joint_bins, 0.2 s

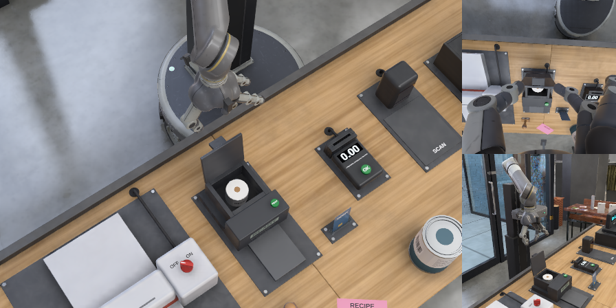R joints 75 42 43 82 -52 80 -141, 481 -459 1164, 0 0 -100, 0 100 0, 57, tips 0 -41 175, 30 123 159, 0 40 178, -30 120 161. Torso joints 906. Camera 1148 -957 2663, -34 29 -90, 58 81 4

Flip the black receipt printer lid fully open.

128 126 128 126 128 132 125 97 128 128 129 128 129 127 128 127 128 128 128 128 128
